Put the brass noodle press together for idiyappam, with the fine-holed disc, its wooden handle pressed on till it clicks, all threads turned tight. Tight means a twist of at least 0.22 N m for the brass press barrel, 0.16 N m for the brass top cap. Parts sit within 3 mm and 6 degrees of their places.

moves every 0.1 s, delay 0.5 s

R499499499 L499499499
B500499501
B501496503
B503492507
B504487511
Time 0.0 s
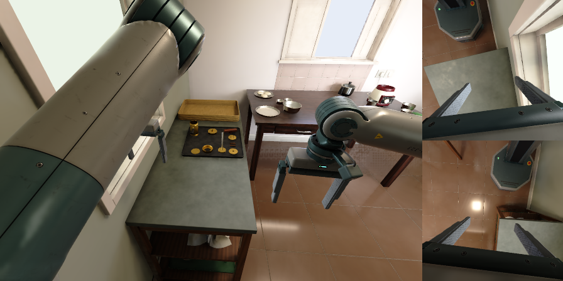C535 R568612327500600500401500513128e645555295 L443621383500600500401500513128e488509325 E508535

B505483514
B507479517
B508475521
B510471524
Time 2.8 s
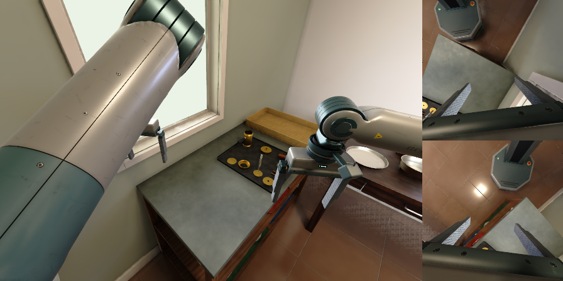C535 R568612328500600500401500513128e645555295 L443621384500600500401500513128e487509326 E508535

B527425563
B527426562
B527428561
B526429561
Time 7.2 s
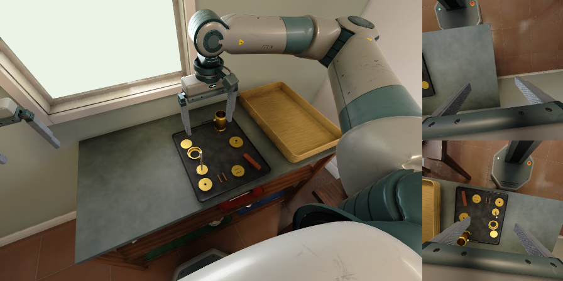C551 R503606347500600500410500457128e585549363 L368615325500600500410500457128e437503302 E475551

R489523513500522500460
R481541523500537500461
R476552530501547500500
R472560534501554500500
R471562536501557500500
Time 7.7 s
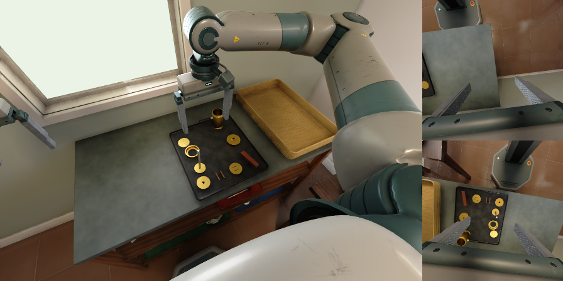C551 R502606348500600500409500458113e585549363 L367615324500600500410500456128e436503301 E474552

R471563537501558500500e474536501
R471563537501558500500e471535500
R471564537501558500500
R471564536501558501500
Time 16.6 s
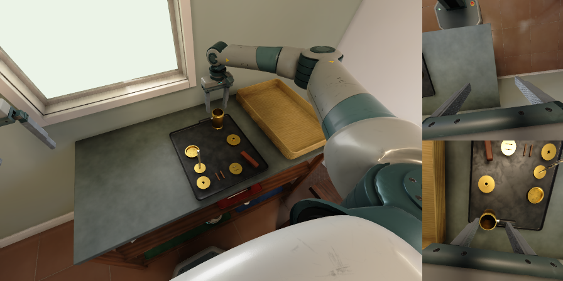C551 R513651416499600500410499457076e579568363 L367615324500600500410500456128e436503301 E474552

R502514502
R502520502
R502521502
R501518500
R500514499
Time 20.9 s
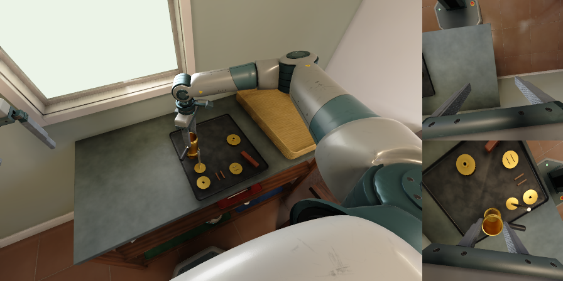C551 R484657372500600500473500404059e567572364 L367615324500600500410500456128e437503301 E474552

R498498502500500501500
R497498506
R495498512
R494498515
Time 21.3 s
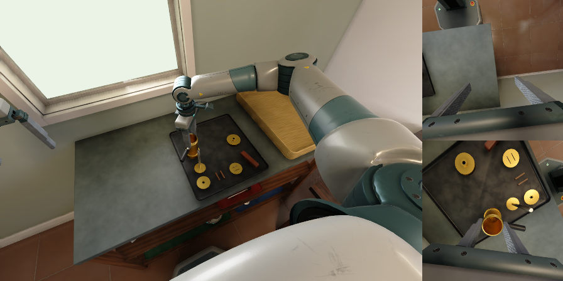C551 R484659372500600500473500404059e567572364 L367615324500600500410500456128e437503301 E474552

R495498514
R496498510
R498500505
R499503501501504500500
R500503499501523500500
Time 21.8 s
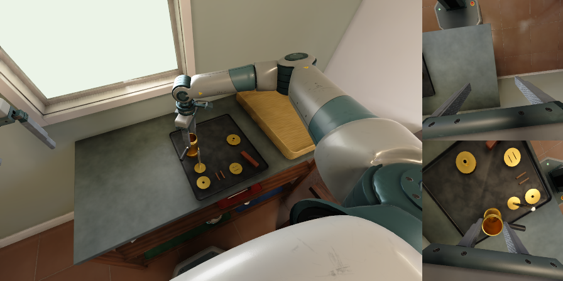C551 R483659375500600500473500404059e565572364 L367615324500600500410500456128e437503301 E474552

R500504499500545500500
R500504498499563501500
R500504498499571501500
R500503498500574501500e499510498
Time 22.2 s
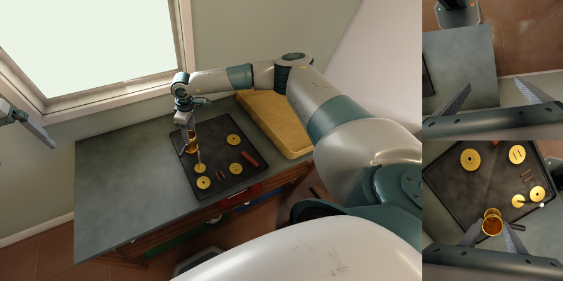C551 R482659378500600500473500404059e564572364 L367615324500600500410500456128e437503301 E474552

R501503498499574500500
R501503498499575500500
R501503498499574501500
R501503498500575501500
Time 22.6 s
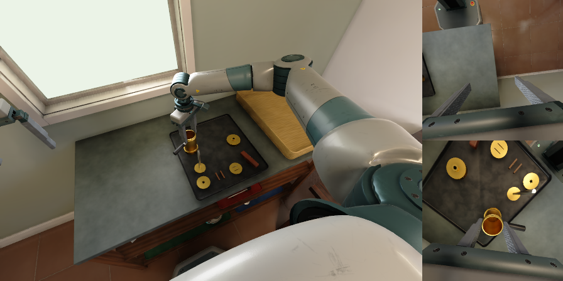C551 R482659379500600500432500427059e564575364 L367615325500600500410500456128e436503301 E474552

R501503498500574501500
R500503498499575501500
R500503498499574501500
R500503498499575500500
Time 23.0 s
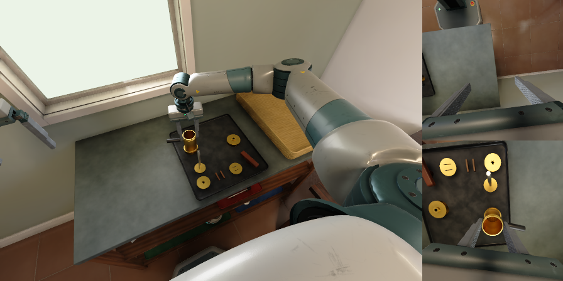C551 R481659378500600500400500500058e565577364 L367615324500600500410500456128e437503301 E474552

R500503498500574500500
R501503498500575500500e497512497
R501503498500574500500
R501503498499575500500
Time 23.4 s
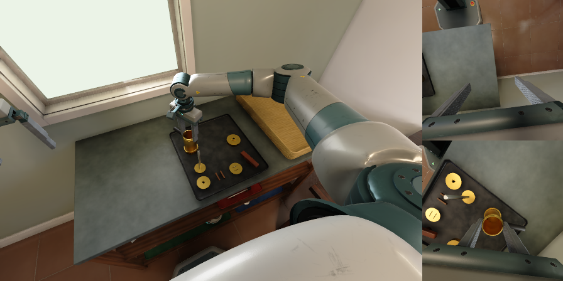C551 R481659378499600500433499574058e565581363 L367615324500600500410500456128e437503301 E474552

R501503498499574500500
R501503498499575500500
R501503498499574500500
R501503497499575501500
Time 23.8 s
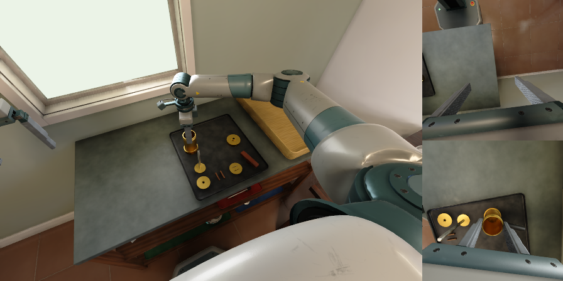C551 R481659379499600501509500600058e565584362 L367615324500600500410500456128e437503301 E474552

R501503497499574501500
R501503497500575501500
R501503497499574500500
R501503497499575500500
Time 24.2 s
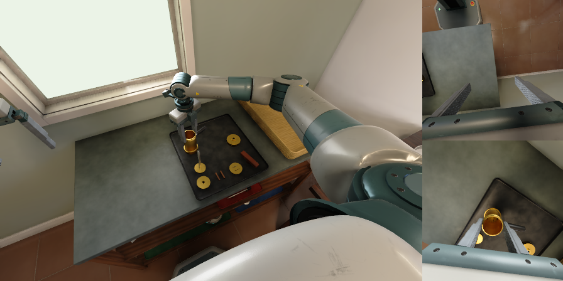C551 R481659379500600501579500561058e565588360 L367615324500600500410500456128e437503301 E474552

R500503497499575500500
R500503497500575500500
R500503497500571500500
R500503497500551500500
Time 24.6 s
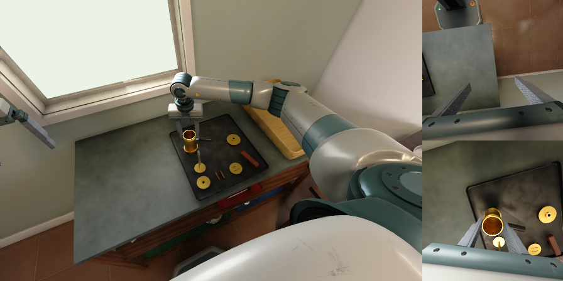C551 R482659379499600501599501483058e565593358 L367615324500600500410500456128e437503301 E474552

R500503498500529500500
hold
hold
hold
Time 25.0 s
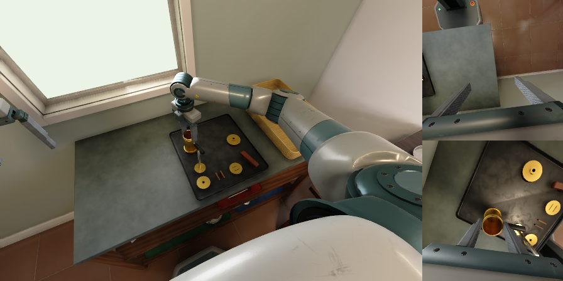C551 R482659379500600500554500416058e564599356 L367615324500600500410500456128e437503301 E474552

hold
R500500498500500500512
R500497498500497500500
R499496498500478500500
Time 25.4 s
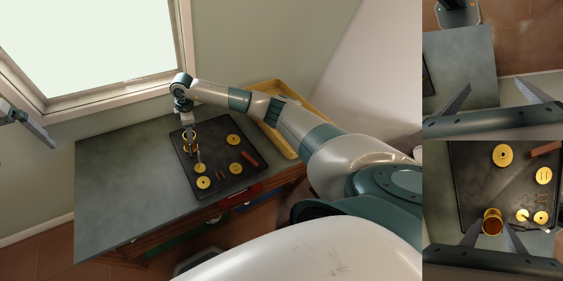C551 R482660379500600500522500402058e563600355 L367615324500600500410500456128e437503301 E474552

R500495499500457500500
R500497499500439500500
R500498499500431500500
R500499499501429500500
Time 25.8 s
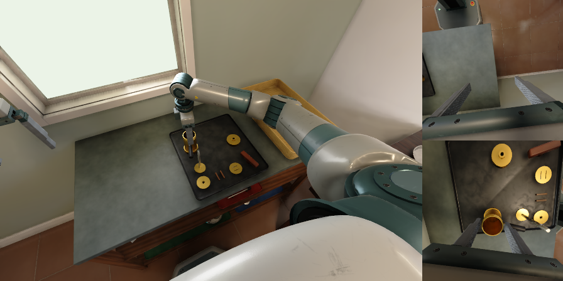C551 R482660378500600500522500403070e563601355 L367615324500600500410500456128e437503301 E474552

R500499499501428500500
R500499499500428500500
R500498499500428500500
R500499499500428500500
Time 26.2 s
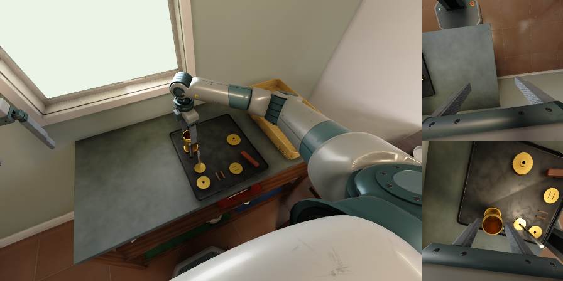C551 R482659378500600500570500429070e564596357 L367615324500600500410500456128e437503301 E474552

R500499499500428500500
R500499498500428500500
R500499499500429500500
R500499498500429500500
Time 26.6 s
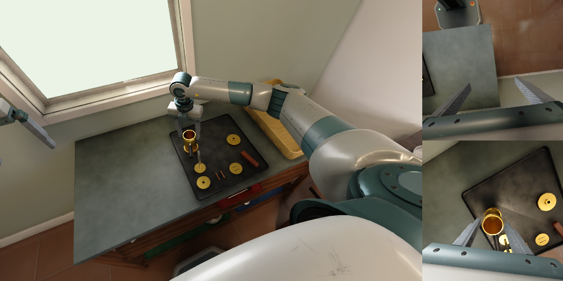C551 R482659378500600500600500501070e565591359 L367615324500600500410500456128e437503301 E474552

R500499499500428500500
R500498499500428500500e497484505
R500499499500428500500
R500498499500428500500
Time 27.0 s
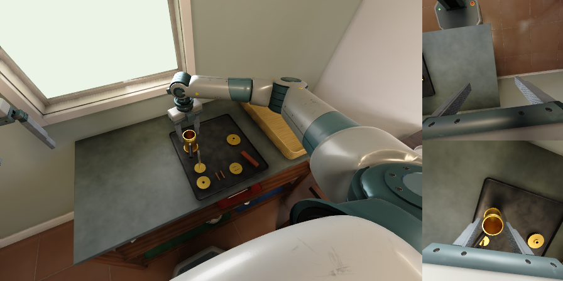C551 R482659378500600500569500573070e565587360 L367615324500600500410500456128e437503301 E474552

R500499498500428500500
R500499499500428500500
R500499499500428500500
R500499499500428500500
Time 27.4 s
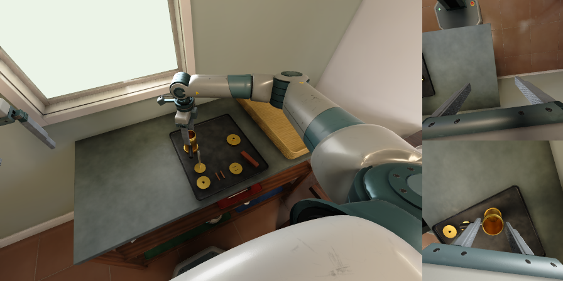C551 R481659378500600500496500600070e565582362 L367615324500600500410500456128e437503301 E474552

R500498499500428500500
R501499498500429500500
R500499499500429500500
R500499499500428500500
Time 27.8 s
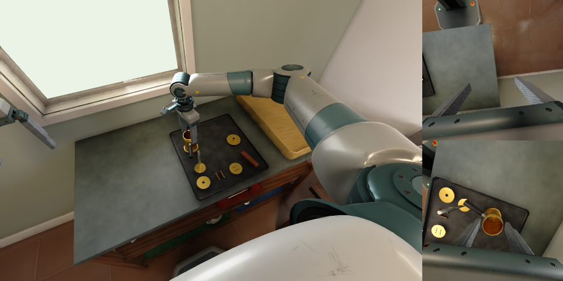C551 R482659378500600500425500566070e565579363 L367615324500600500410500456128e437503301 E474552

R500499499501428500500
R500499498501428500500
R500499499501432500500
R500498499500450500500
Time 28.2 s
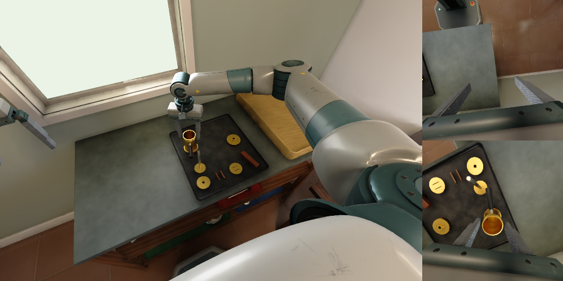C551 R482659378500600500400500493070e565576364 L367615324500600500410500456128e437503301 E474552

hold
hold
hold
hold
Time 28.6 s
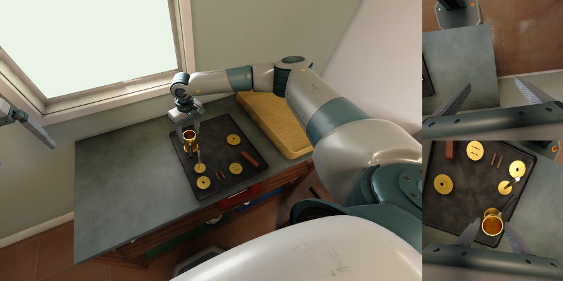C551 R482659378499600500435500424070e564574364 L367615324500600500410500456128e437503301 E474552

hold
R500499499500500500460
R500499499500500500460
R500499499500500500460
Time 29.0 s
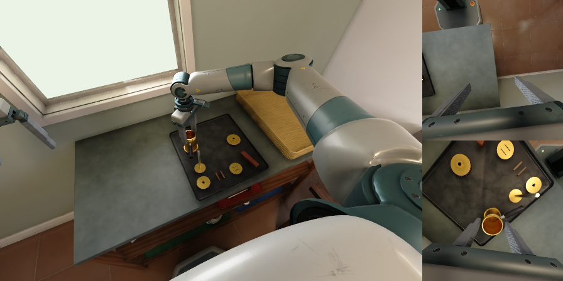C551 R482659378500600500456500410070e564573364 L367615324500600500410500456128e437503301 E474552

R500499499500500500490
R500500499500503500490
R500503499500508500490
R500504499500522500500
R500504499500541500500
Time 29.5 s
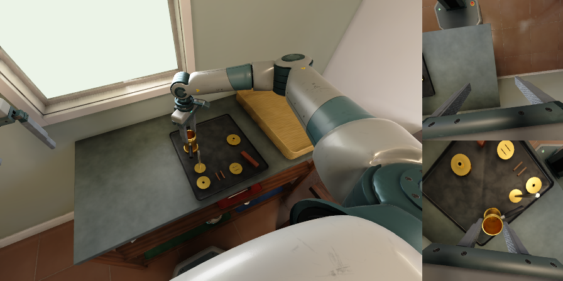C551 R482659378499600500456500410059e564573364 L367615324500600500410500456128e437503301 E474552

R500505499500558500500
R500505499500568500500
R500505499500571500500
R500505499500572500500
R500505499500572500500e498509498
